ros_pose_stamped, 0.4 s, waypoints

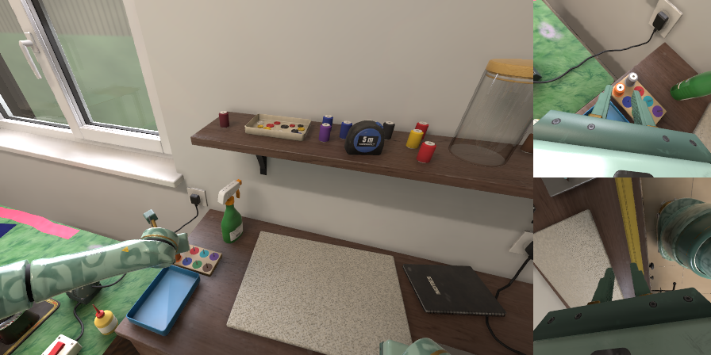R 316 -119 935, 24 1 -97, -97 -1 -24, 29. L 489 442 909, 54 42 -73, 61 -79 -1, 34. Base. Head 18 34. Camera 124 28 1476, 79 26 -56, 31 -95 0
right_pose: {position: {x: 0.3159, y: -0.1194, z: 0.9351}, orientation: {x: -0.705, y: 0.699, z: -0.081, w: 0.090}}
right_gripper: {position: 0.0290}
left_pose: {position: {x: 0.4886, y: 0.4422, z: 0.9090}, orientation: {x: -0.882, y: -0.298, z: -0.344, w: 0.120}}
left_gripper: {position: 0.0341}
base: {forward: 0.0000, left: 0.0000, turn_left: 0.000}
head: {pan: 0.314, tilt: 0.594}

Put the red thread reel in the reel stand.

right_pose: {position: {x: 0.3160, y: -0.1195, z: 0.9351}, orientation: {x: -0.705, y: 0.699, z: -0.081, w: 0.090}}
left_pose: {position: {x: 0.4725, y: 0.3455, z: 1.0266}, orientation: {x: -0.911, y: -0.197, z: -0.353, w: 0.078}}
head: {pan: 0.314, tilt: 0.596}
